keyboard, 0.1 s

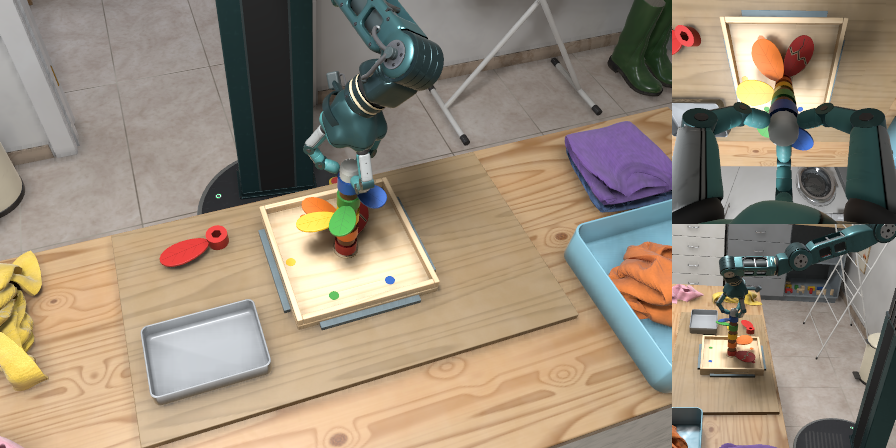R 42 735 681, 0 100 0, 98 0 -19, 34, tips 0 -26 135, 22 13 135, -21 12 136. Camera 966, 2 78 62, 100 -3 0

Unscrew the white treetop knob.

> q1 x5 thumb 0 1 0 index -1 -1 0
